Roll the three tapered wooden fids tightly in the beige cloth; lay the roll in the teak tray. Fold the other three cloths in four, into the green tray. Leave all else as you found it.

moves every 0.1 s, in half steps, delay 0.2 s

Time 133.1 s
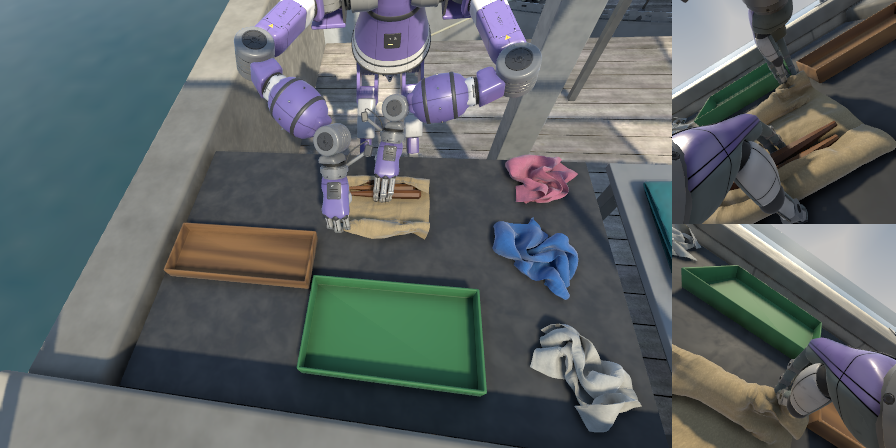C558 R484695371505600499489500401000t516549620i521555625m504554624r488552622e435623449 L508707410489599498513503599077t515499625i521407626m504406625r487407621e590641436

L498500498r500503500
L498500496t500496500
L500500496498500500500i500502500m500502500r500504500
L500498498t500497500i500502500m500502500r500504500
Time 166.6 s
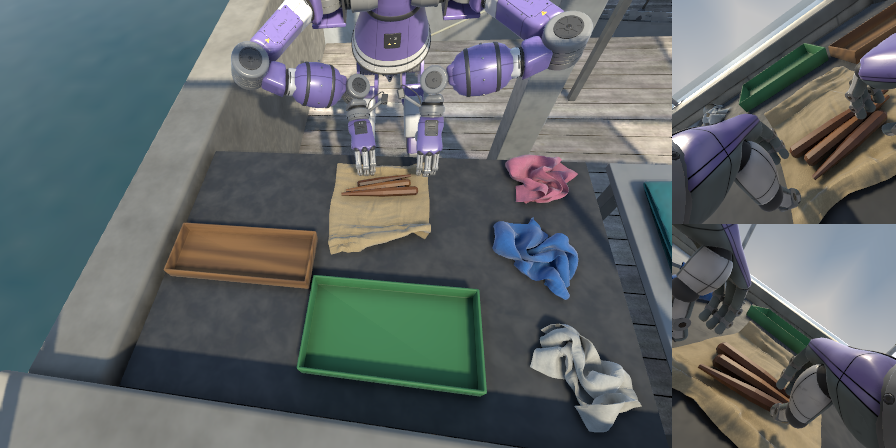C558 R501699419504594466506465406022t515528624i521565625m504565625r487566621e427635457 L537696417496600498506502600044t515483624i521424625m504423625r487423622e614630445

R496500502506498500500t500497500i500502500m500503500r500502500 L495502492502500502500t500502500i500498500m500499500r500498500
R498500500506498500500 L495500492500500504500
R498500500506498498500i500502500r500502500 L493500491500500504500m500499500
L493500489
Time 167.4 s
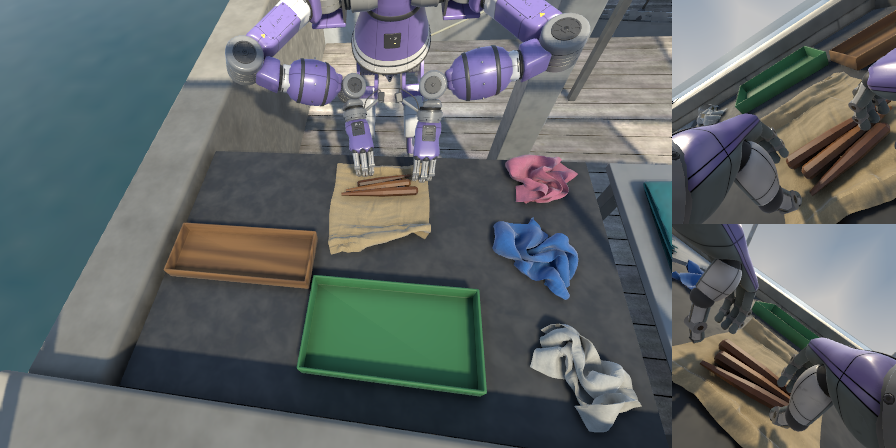C558 R500699420506596473508472404029t515525624i521569625m504569625r487569621e424632458 L534696413492600499505501600048t514485624i521422625m504422625r487421622e613631444

R498500500506498500500i500501500 L493500491500500504500t500501500e498498498
R498500500508496501500 L493502491502500506500
R498500498508496499500 L495500490
R498498498506498498500t501498500i500501500m500501500r500501500 L495500490500498504500t500502500i500498500m500498500r500498500
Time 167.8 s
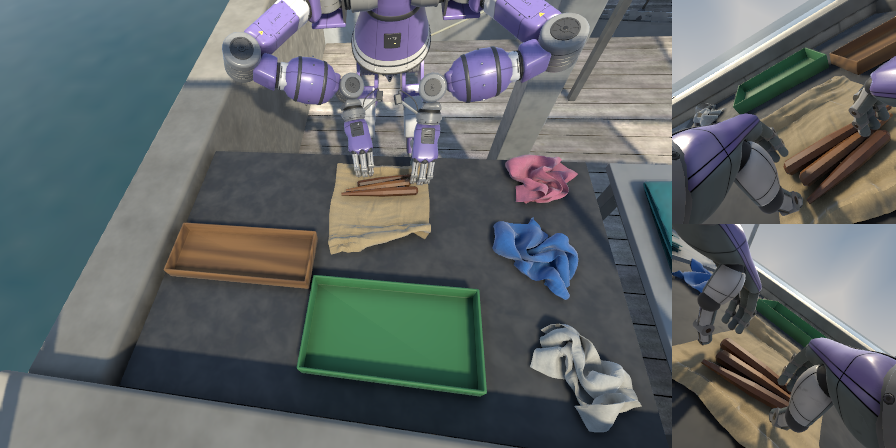C558 R500699420507597477509476403033t514523624i521571625m504571625r487572621e423630459 L532696412489599499505501600052t515487624i521420625m504420626r487419622e612631444

R498500500508498501500 L493502491500500506500
R500500500508496501500m500501500e500482498 L492502493501500508500
R500500498508496501500t500499500 L495500492501500508500
R500500498510496499500 L495502492501500508500t500501500i500498500m500499500r500498500
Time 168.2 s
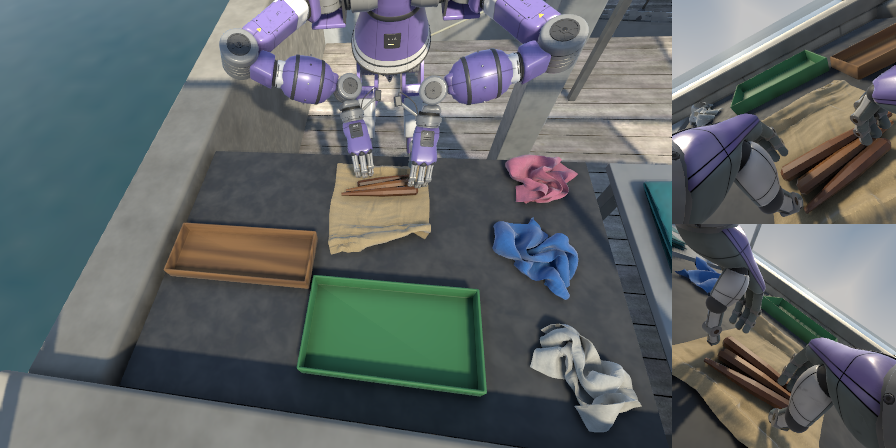C558 R499699420508598483512482402035t515522624i521572625m504572625r487573621e422628460 L530696410485599500505501600054t515488624i521419625m504418625r487418622e612631444

R500502498510496499500 L494506494501500508500
R502502496508496501500 L496508496500500506500t500501500r500499500
R504502496506496502500 L498510496500500506500
R504502496506496502500 L498510496502498506500
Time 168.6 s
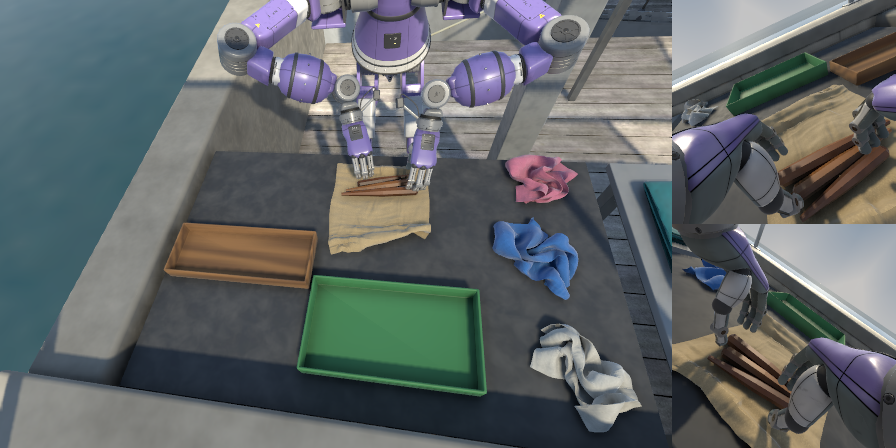C558 R499699420509599490515489402036t515521624i521572625m504572625r487573621e422625460 L529697408479598501505500600057t515489624i521417625m504417625r487416622e613632444

R504502496506498500500t500501500 L498510498502498506500
R504502496504498500500 L498512498500500506500t500501500m500499500
R504502496504498500500 L500512498500500506500
R504504496 L500512500
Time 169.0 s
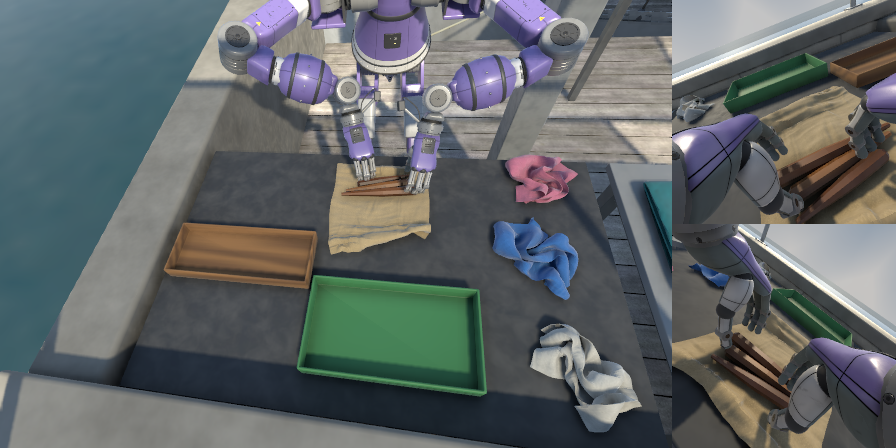C558 R500699419508600495517494402036t515521624i521572625m504572625r487573621e423624458 L528699407475597502504499600057t515489624i521417625m504417625r487416622e614634445

R506504496502498502500 L500512500500500504500
R506504496502498502500 L498512500
R504504496504498502500 L498512498500500504500
R504504496r500499500 L498512498502500504500
